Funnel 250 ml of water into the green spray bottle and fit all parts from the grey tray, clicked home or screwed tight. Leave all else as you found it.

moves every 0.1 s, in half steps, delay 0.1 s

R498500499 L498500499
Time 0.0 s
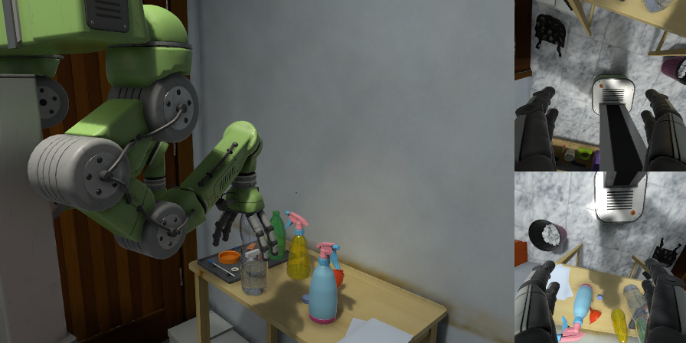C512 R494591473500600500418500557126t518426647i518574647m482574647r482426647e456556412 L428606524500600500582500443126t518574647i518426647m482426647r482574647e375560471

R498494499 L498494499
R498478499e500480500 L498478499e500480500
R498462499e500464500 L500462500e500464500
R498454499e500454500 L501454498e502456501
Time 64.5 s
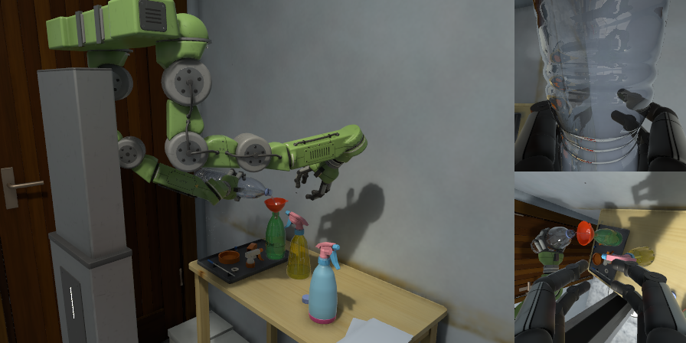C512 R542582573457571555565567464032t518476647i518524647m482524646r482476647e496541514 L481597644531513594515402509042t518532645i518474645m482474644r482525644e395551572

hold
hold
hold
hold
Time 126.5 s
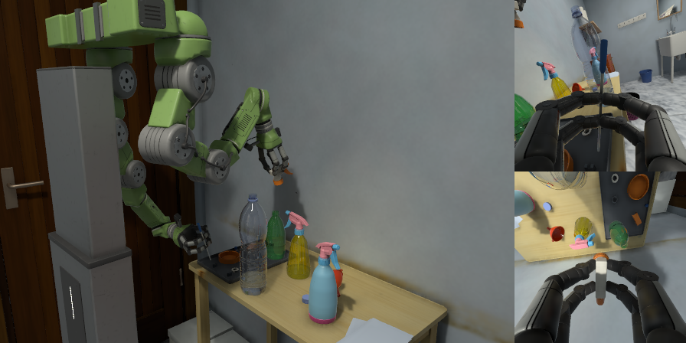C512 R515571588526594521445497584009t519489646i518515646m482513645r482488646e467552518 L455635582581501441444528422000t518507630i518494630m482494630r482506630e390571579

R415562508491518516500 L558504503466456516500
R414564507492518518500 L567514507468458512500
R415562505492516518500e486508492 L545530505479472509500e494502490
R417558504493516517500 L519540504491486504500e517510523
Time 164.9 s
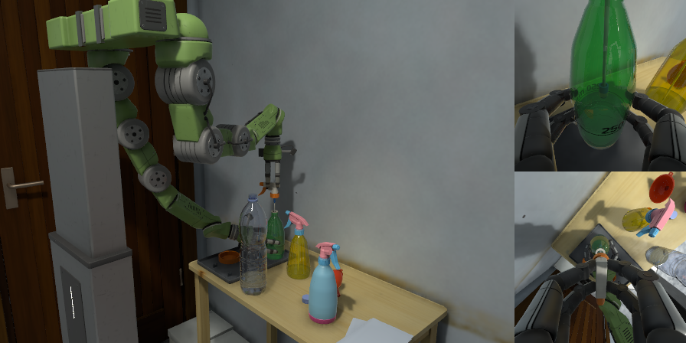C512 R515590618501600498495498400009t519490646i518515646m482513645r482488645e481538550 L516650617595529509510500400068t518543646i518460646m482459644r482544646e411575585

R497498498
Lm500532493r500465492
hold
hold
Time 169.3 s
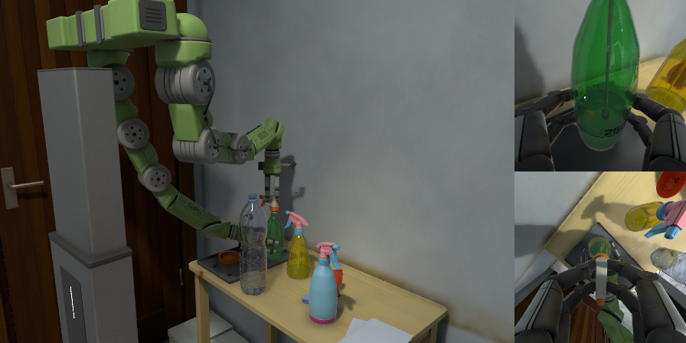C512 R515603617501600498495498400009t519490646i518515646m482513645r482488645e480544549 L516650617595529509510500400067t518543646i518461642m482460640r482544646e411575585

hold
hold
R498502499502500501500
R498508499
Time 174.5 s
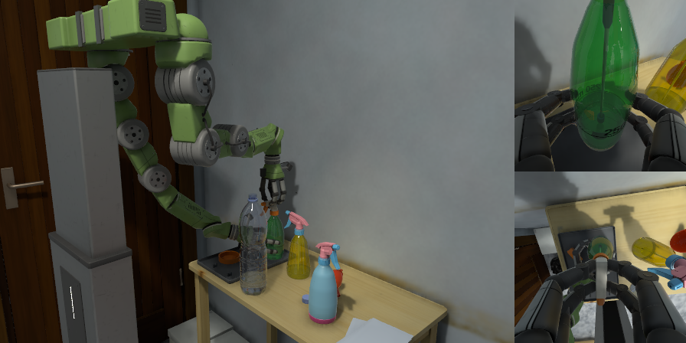C512 R515607616501600500557500418009t519490646i518515646m482513645r482488645e480538547 L516650617595529509509499400067t518543646i518461642m482460640r482544646e411575585

Ri500501500m500501500r500499500
Rt500499500i500501500m500501500r500499500
Rt500499500i500501500m500501500r500499500
Rt500498500i500502500m500502500r500498500
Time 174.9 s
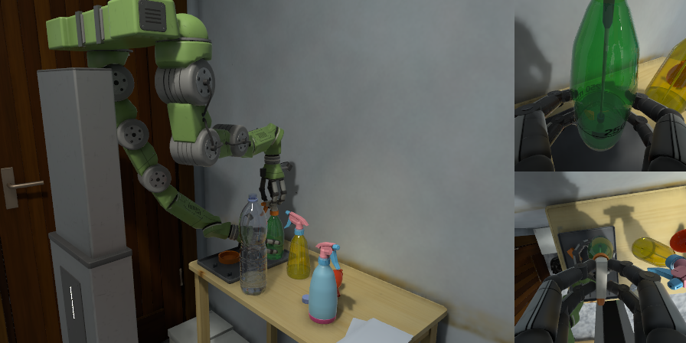C512 R515607616501600500557499418014t519487647i518517647m482516646r482486646e480538547 L516650617595529509510500400067t518543646i518461642m482460640r482544646e411575585

Rt500491499i500506499m500507500r500492500
Rt500492500i500506500m500508501r500492501
Ri500504500m500505501r500495501
Ri500500501m500500501
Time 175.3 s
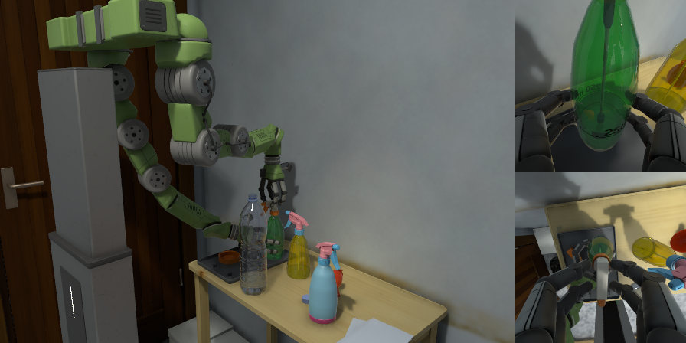C512 R515607616501600500557499418027t519480646i518523646m482523646r482479646e480538547 L517650617595529509510500400067t518543646i518461641m482460640r482544646e411575584

hold
Ri500498500
hold
hold
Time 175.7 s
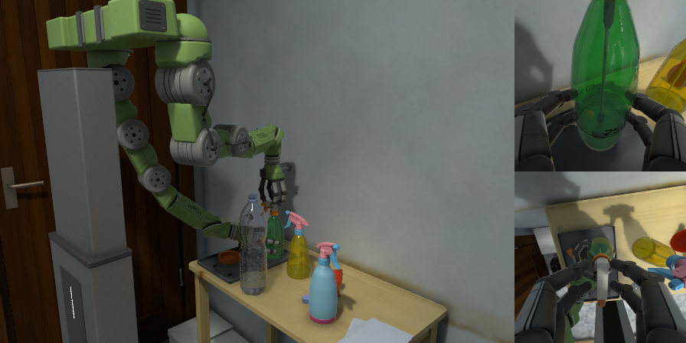C512 R515607616501600500557499418027t519479647i518522647m482522647r482478647e480538547 L516650617595529509510500400067t518543646i518461641m482460640r482544646e411575584

R498492499
R498482499
R499470497
R497464496500496500500
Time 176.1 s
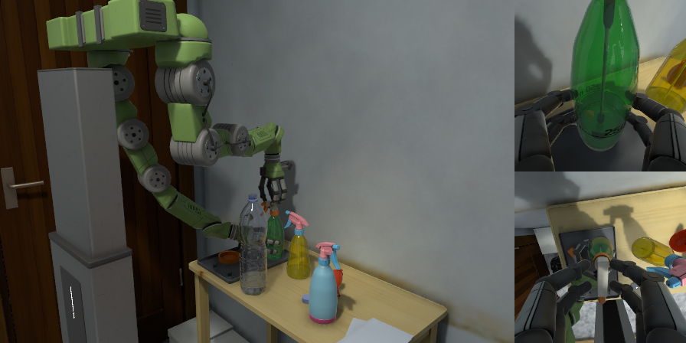C512 R515605616501600500557500418026t519479647i518521647m482521647r482478647e480537547 L516650617595529509510500400067t518543646i518461641m482460640r482544646e411575584

R499468497500478500500
R498478499499454502500
R498486499498434499500e503510504
R499494497500420500500 Le505496503
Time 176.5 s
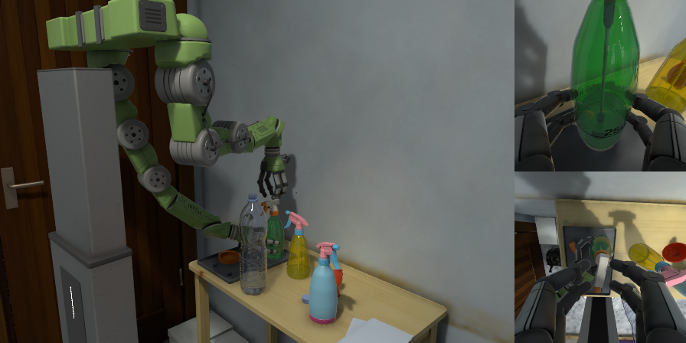C512 R515599616501600500574500433026t519479647i518521647m482521647r482478647e480535546 L516650617595529509510500400067t518543646i518461641m482460640r482544646e411575584

R497498496500412500500
R499498497500410500500
R499500497500410500500
R498498499500410500500
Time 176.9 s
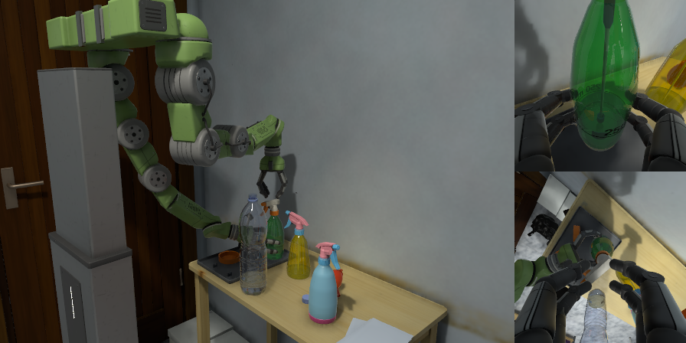C512 R515599616501600501600499491026t519479647i518521647m482521647r482478647e479538546 L516650617595529509510500400067t518543646i518461641m482460640r482544646e411575585

R498498499500410500500
R498498499500410500500e503516504
R499500497500410500500
R499500497500410500500
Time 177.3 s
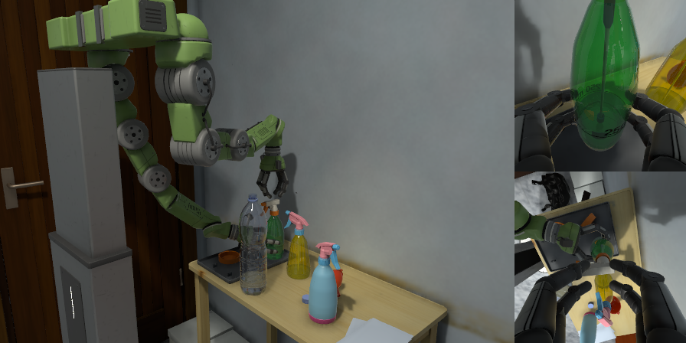C512 R515599616500600501584499554026t519479647i518521647m482521647r482478647e480541546 L516650617595529509510500400067t518543646i518461641m482460640r482544646e411575585

R499498497500410500500
R498498499500410500500
R498498499500410500500
R499498497500408500500
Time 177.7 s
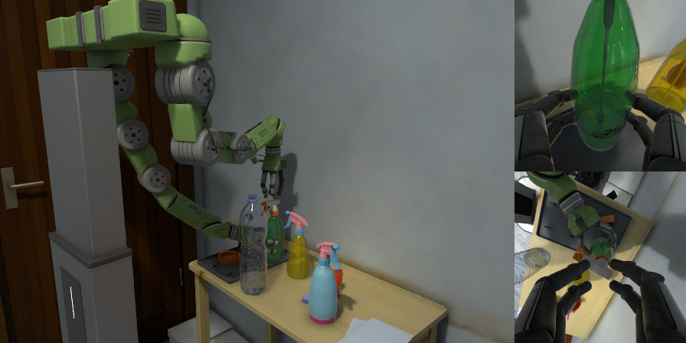C512 R515599616500600501534499594026t519479647i518521647m482521647r482478647e480544547 L516650617595529509510500400067t518543646i518461641m482460640r482544646e411575584

R499498497500408500500e504514505
R497498496500410500500 Le507494504
R497502498500420500500
R498504499500432500500
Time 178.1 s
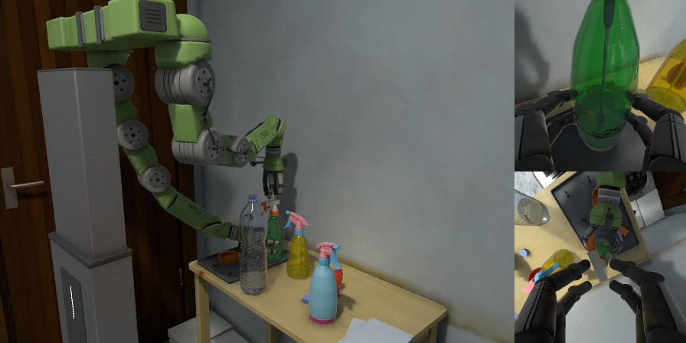C512 R515599616499600500469499595026t519479647i518521647m482521647r482478647e480546547 L516650617595529509510500400067t518543646i518461641m482460640r482544646e411575584

R498514499500454500500
R498522499500476500500
R499528497
R499526497
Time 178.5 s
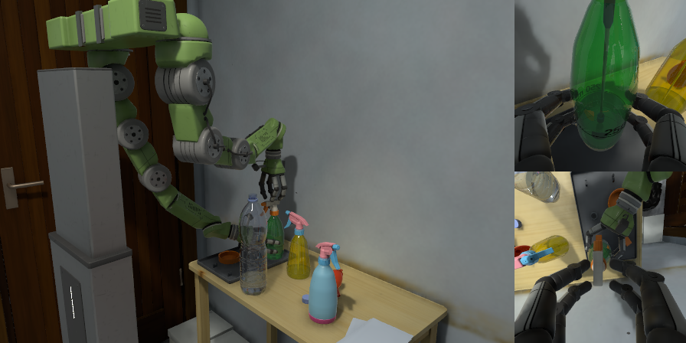C512 R515603616499600500443499582026t519479647i518521647m482521647r482478647e481548547 L516650617595529509510500400067t518543646i518461641m482460640r482544646e411575585

R499520497
R498512499
R498504499
hold
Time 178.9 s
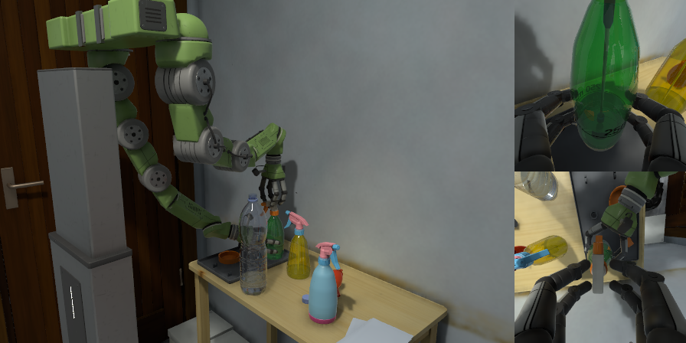C512 R515607616499600500443499582026t519479647i518521647m482521647r482478647e480550547 L516650617595529509510500400067t518543646i518461641m482460640r482544646e411575585

hold
hold
Rt500505500i500495500m500494500r500505500
hold
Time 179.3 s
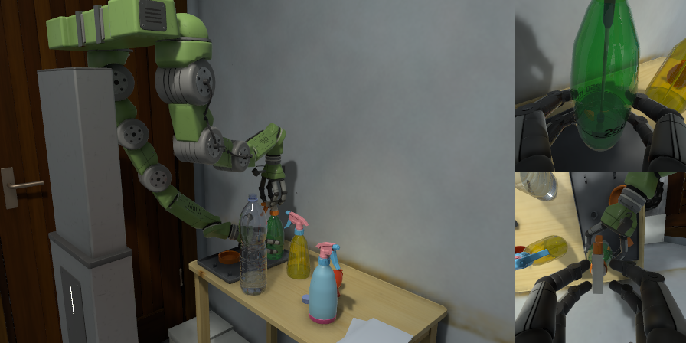C512 R515607616499600500443500582026t519479647i518521647m482521647r482479647e480550547 L516650617595529509510500400067t518543646i518461641m482460640r482544646e411575585

Rt500505500i500495500m500494500r500505500
Rt500505500i500495500m500494500r500505500
Rt500501500i500495500m500494500r500500499
Rt500499500i500495500m500494500r500499500
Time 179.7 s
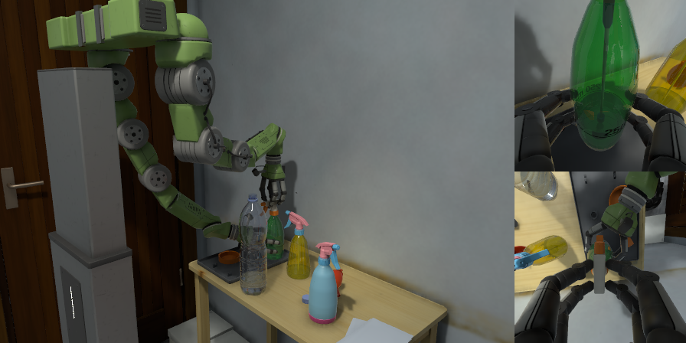C512 R515607616499600500443500582014t519485647i518515647m482514647r482483647e480550547 L516650617595529509510500400067t518543646i518461641m482460640r482544646e411575585

Rt500506498i500494498m500493497r500508498
Rt500518493i500481491m500480490r500524490
Rt500527486i500469481m500468480r500537480
Rt500528484i500464477m500464476r500539476
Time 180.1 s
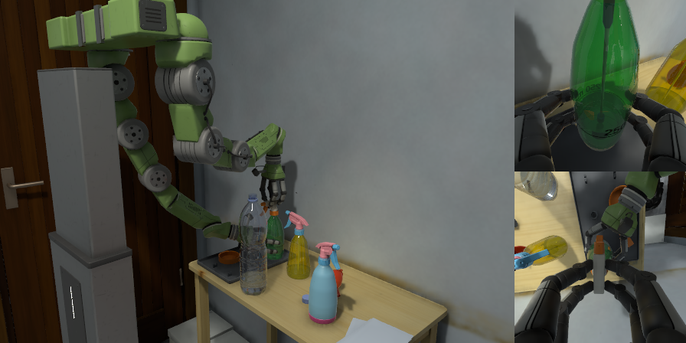C512 R515607616499600500443500582010t519486647i518512646m482511647r482485646e480550547 L516650617595529509510500400067t518543646i518461641m482460640r482544646e411575585

Ri500464477
Rm500464476
Rr500537477
hold
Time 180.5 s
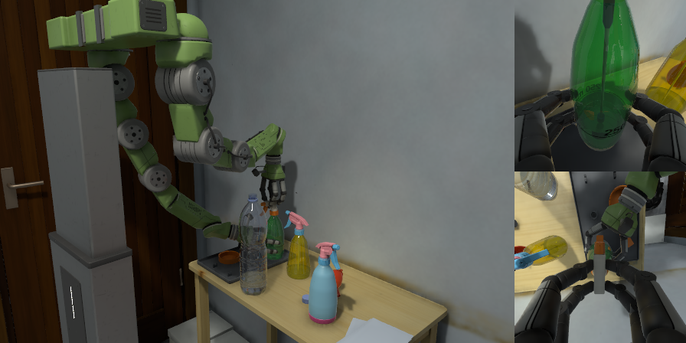C512 R515607616499600500443500582009t519487646i518512646m482511646r482486646e480550547 L516650617595529509510500400067t518543646i518461641m482460640r482544646e411575585

hold
R498498499500518500500
R497498501500540500500e501500503
R496498503500562500500
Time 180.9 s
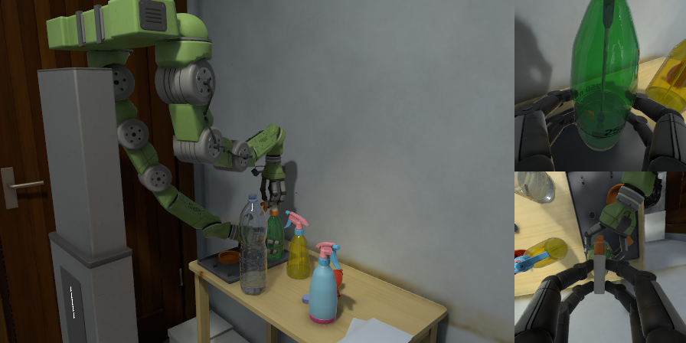C512 R515607616499600500451500587009t519487646i518512646m482511646r482486646e480550547 L516650617595529509509500400067t518543646i518461641m482460640r482544646e411575585

R496498503500574500500
R496496503501580498500
R498498503501580498500
R500498504500580500500
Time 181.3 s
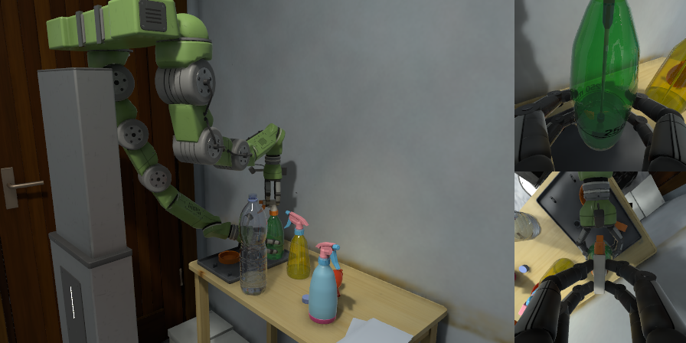C512 R514607617500600501502499600009t519487646i518512646m482511646r482486646e480549547 L516650617595529509509499400066t518543646i518461641m482460640r482544646e411575585

R501498503500582500500
R501496503500582500500
R501498503500578500500
R501496503501562498500e503496504
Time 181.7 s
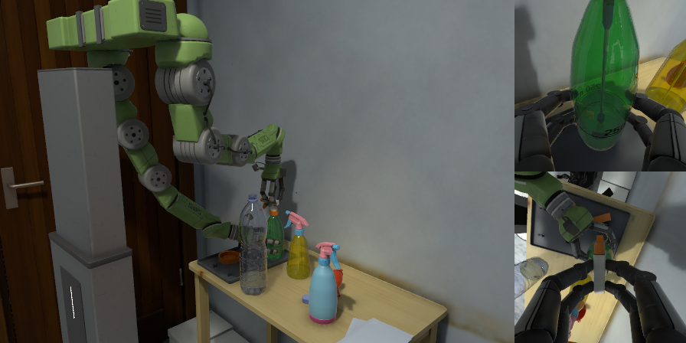C512 R515607618499600500558500582009t519487646i518512646m482511646r482486646e480546548 L516650618595529509509499400067t518543646i518461641m482460640r482544646e411575585

R500496500501546498500
R500498500500538500500
R500498500500536500500
R500496500500536500500
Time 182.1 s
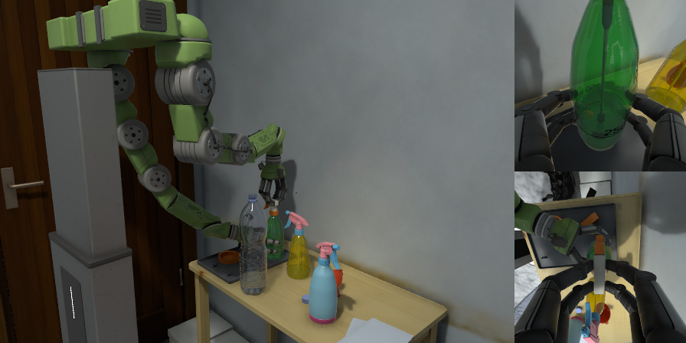C512 R515607618500600501582500557009t519487646i518512646m482511646r482486646e481545549 L516650617595529509510499400067t518543646i518460641m482460640r482544646e411575585

R500496500500536500500
R500496500501536498500
R500498500501536498500
R500498500500536500500
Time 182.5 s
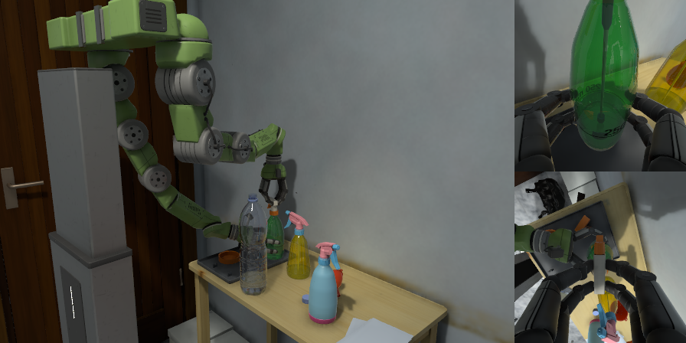C512 R516607619501600501594499533009t519487646i518512646m482511646r482486646e481544549 L516650617595529509509499400067t518543646i518460641m482460640r482544646e411575585

R501496498500538500500
R501496498500538500500
R501498498500538500500
R500498500500536500500
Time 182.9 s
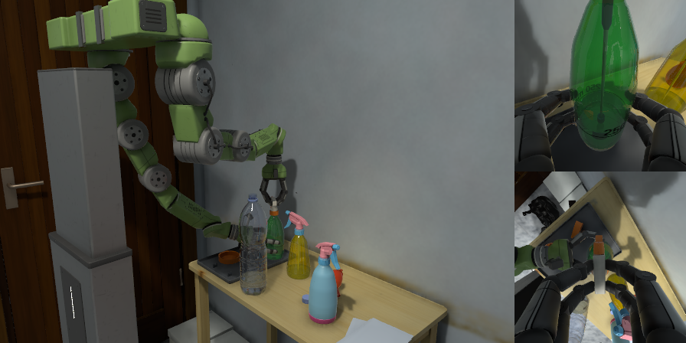C512 R516607619500600501600500507009t519487646i518512646m482512647r482487646e481542549 L516650617595529508509499400067t518543646i518460641m482460640r482544646e411575585

R500496500500538500500t500526485m500462475r500535478
R501496498500538500500
R501496498500536500500e503500504
R499498497500528500500
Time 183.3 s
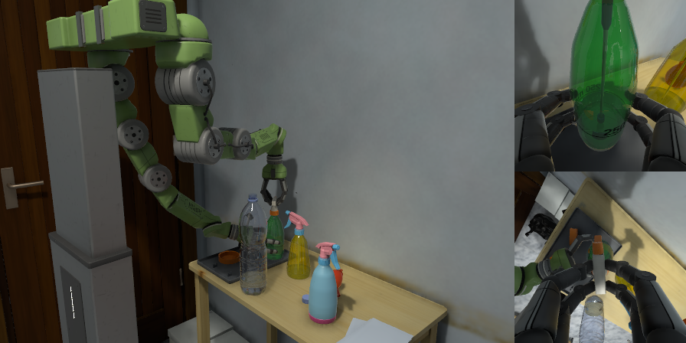C512 R517607619501600500598499481009t518486646i518511646m482513647r482488646e481541549 L517650617595529508508499400067t518543646i518460642m482460640r482544646e411575585

R498498499500522500500t501528485i500467478r500533480
R498498499500518500500
R499498497500496500500i500468479m500459474r500531481 L498498499500500500500
hold
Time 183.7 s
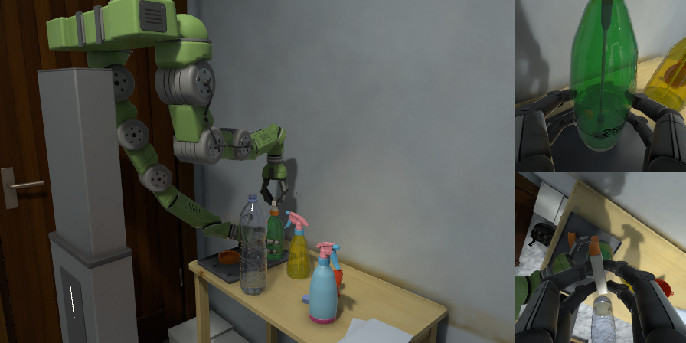C512 R517607619501600500596499470009t517485646i518510646m482515647r482490645e481541549 L517650617595529506507499400067t518543646i518460642m482460640r482544646e411575585

hold
hold
hold
Rt501518492i500479489m500473487r500520490
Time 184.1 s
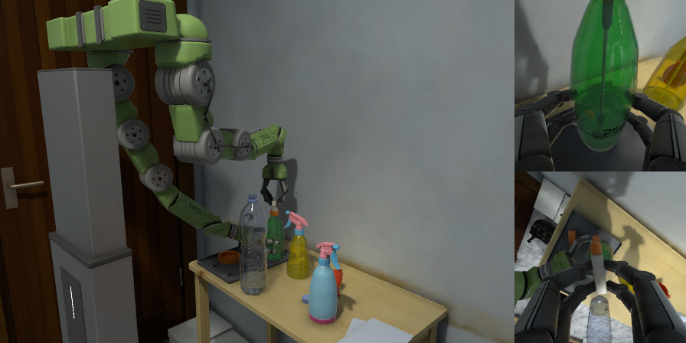C512 R517607618501600500597500475009t518485646i518511646m482514647r482489646e481541549 L517650617595529505506498400067t518543646i518460642m482460640r482544646e412575586

R498498499t500503499i500496499m500495499r500504499
Rt500499500i500501500m500501500r500499500
Rt500499500i500501500m500501500r500499500
Rt500499499i500502499m500501499r500499499
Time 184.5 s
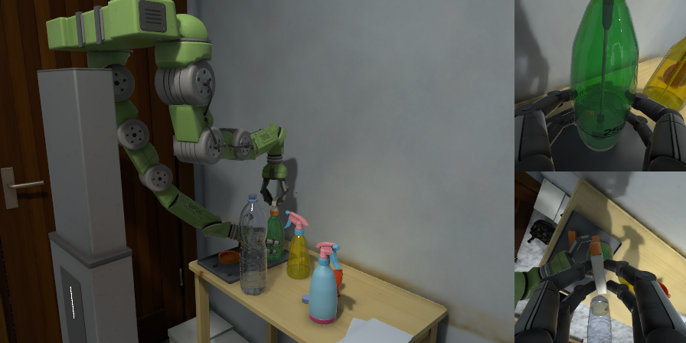C512 R517607619501600500597500475013t518483647i518512646m482516647r482487646e481541549 L517650617595529506507498400067t518543646i518460642m482460640r482544646e412575586

Rt500498499m500501499r500498499
Rt501493500i500509500m500508499r500491500
Rt501492501i500510501m500509500r500491501
Rt501495500m500505500
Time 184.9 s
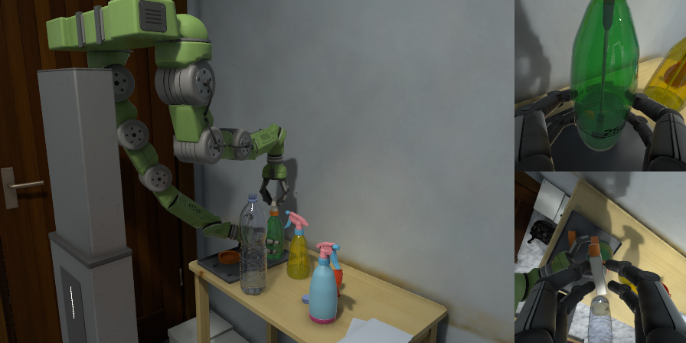C512 R517607619501600500597500474023t518478646i518517646m482521646r482482646e481541549 L516650617595529507507498400067t518543646i518460641m482460640r482544646e411575585

Rt501500500
Rt500502500
Rr500499500
hold
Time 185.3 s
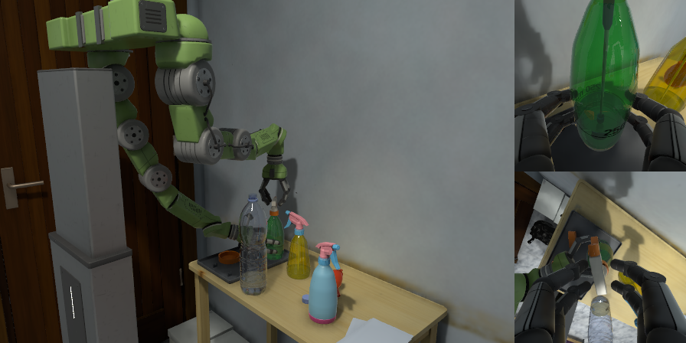C512 R517607619501600500597500474030t519476647i518523646m482524647r482477647e481541549 L516650617595529507507498400067t518543646i518460641m482460640r482544646e411575585

hold
R497492496
R497474496
R499456497
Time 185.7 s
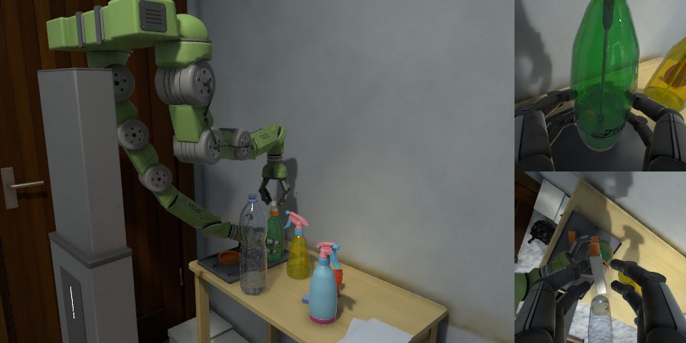C512 R517606618501600500597500474030t519477647i518523646m482524647r482477647e481541549 L516650617595529507508498400067t518543646i518460641m482460640r482544646e411575585

R501444494
R504442480
R514446450
R524454424
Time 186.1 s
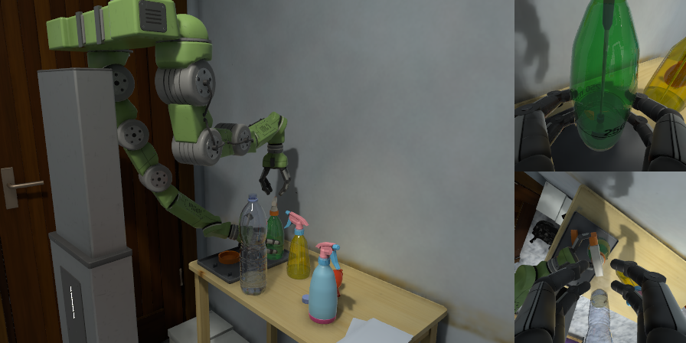C512 R518595616501600501597499474030t519477647i518523646m482524647r482477647e481537548 L516650617595529507507498400067t518543646i518460641m482460640r482544646e411575585

R530460409 L499496497
R532464406 L499490497
R529466411 L499474497
R523470421 L497458498
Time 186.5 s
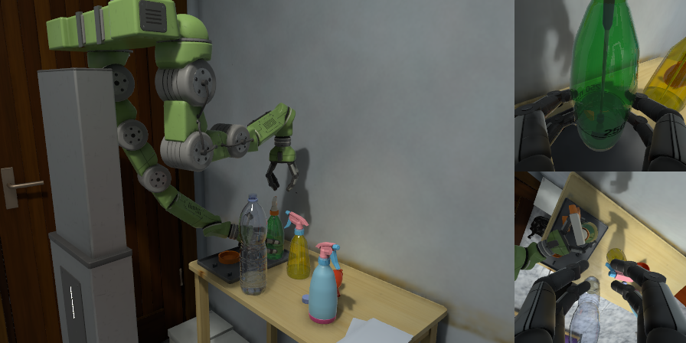C512 R524587598501600501597499474030t519477647i518523646m482524647r482477647e480537536 L517649617595529507507499400067t518543646i518460641m482460640r482544646e411575585

R517478441 L489448499500502500500
R511486460e504518489 L474448502501506498500
L450460504501512498500
L429476504501516498500
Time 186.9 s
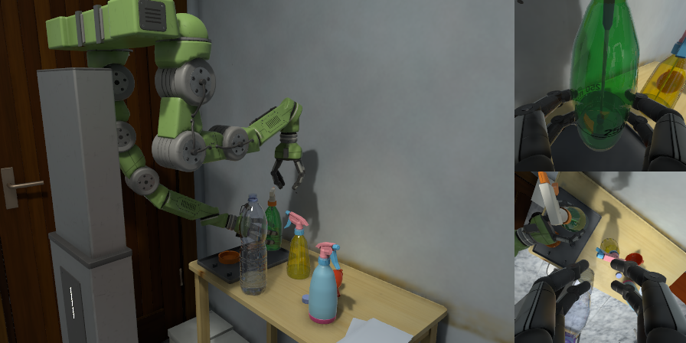C512 R528583587501600501597500474030t519477647i518523646m482524647r482477647e479537528 L513639617595529504504499400067t518543646i518460641m482460640r482544646e402576580

L419488501499518497500
L417490497499516497500
R497498496 L416492494500516500500
L416492494500516500500
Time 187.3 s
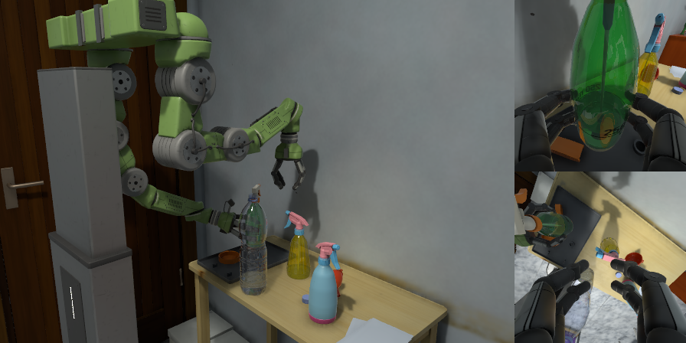C512 R528583587500600500597500474030t519477647i518523646m482524647r482477647e480538529 L496637617595529492492499400066t518543646i518460641m482460640r482544646e392576576

L420496496500516500500
L429502500500518500500
L448510508501520498500
L466512511499518497500
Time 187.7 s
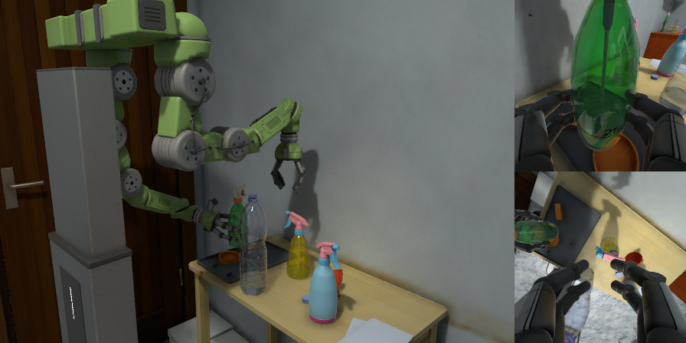C512 R528583587501600500597500474030t519477647i518523646m482524647r482477647e480538529 L480637616593530481480499402066t518543646i518460641m482460640r482544646e388576572

L484506507
L495500502500504500500
hold
hold
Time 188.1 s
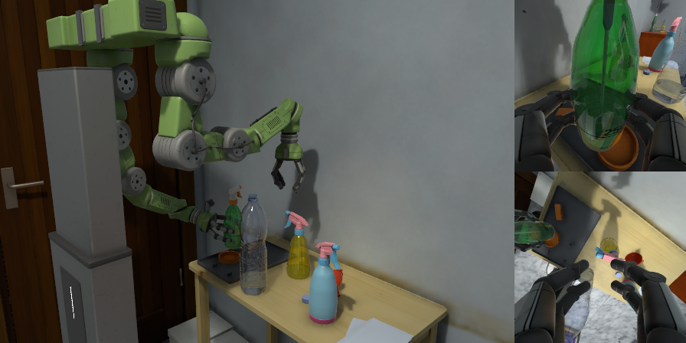C512 R528583587500600500597500474030t519477647i518523646m482524647r482477647e480538529 L477638617592529475474499403066t518543646i518460641m482460640r482544646e390576577

hold
L492502486500502500500
L483508472
L478512465500502500500
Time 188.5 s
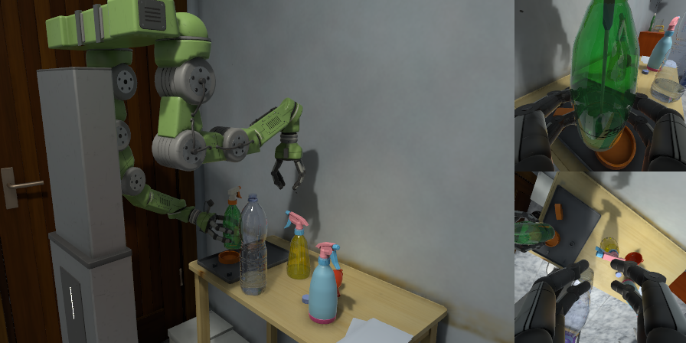C512 R528583587501600500597500474030t519477647i518523646m482524647r482477647e480538529 L476639615592529474473499404066t518543646i518460641m482460640r482544646e390576576

L480514466500502500500
L486520476
L490528485498502499500
L496526495
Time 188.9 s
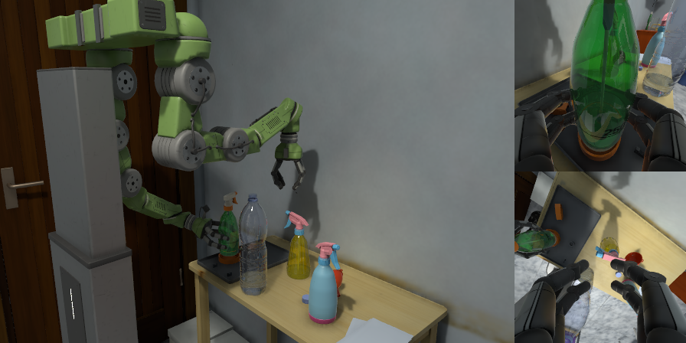C512 R528583587501600500597500474030t519477647i518523646m482524647r482477647e480538529 L473643610592529473472498404066t518543646i518460641m482460640r482544646e388577572

L498522499500500500500
L500518500
L499516497
L498506499
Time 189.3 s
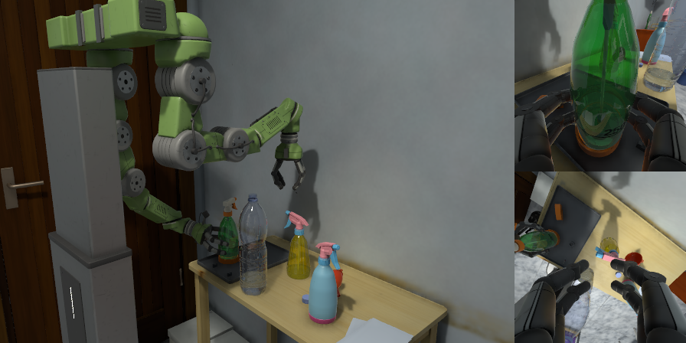C512 R528583587501600500597500474030t519477647i518523646m482524647r482477647e480538529 L473648610592529472472498404066t518543646i518460641m482460640r482544646e389577576

hold
hold
hold
hold
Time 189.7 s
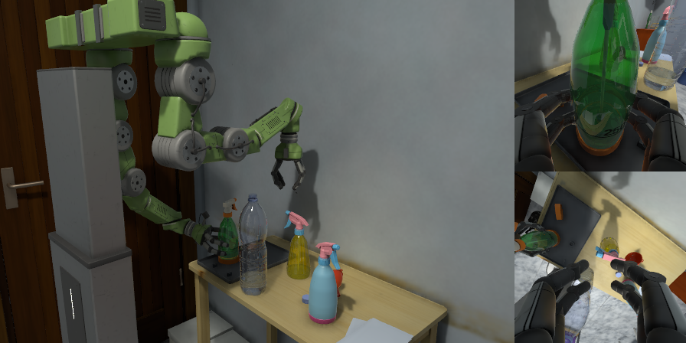C512 R528583587501600500597500474030t519477647i518523646m482524647r482477647e480538529 L472649609592529472472498404066t518543646i518460641m482460640r482544646e390577577

L498504499
L498510499
L499512497
L499512497
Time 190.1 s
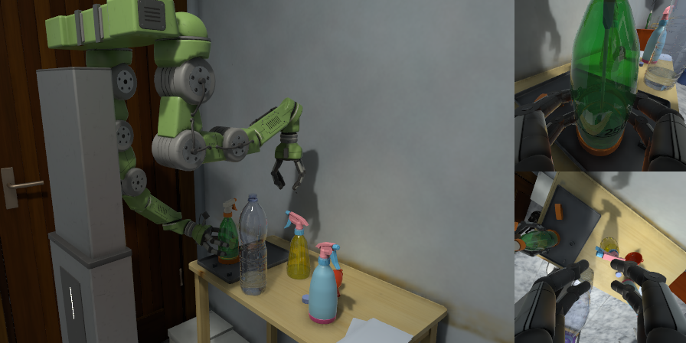C512 R528583587501600500597500474030t519477647i518523646m482524647r482477647e480538529 L473649610592529472472498404066t518543646i518461641m482460640r482544646e390577578

hold
R501500503 L497514496
L497514496
hold
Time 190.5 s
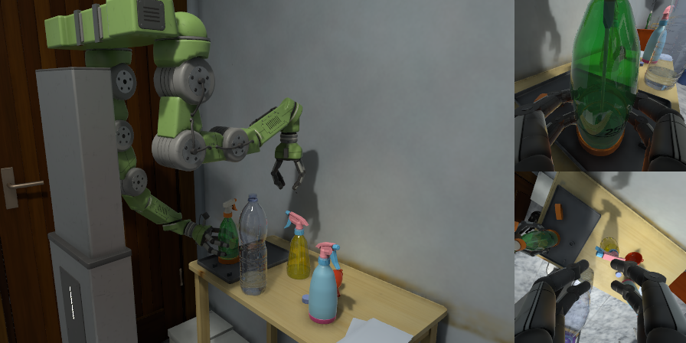C512 R528583587501600500597500474030t519477647i518523646m482524647r482477647e480538529 L473649610592528472472498404066t519543646i518461641m482461640r482544646e391577579

hold
hold
hold
hold
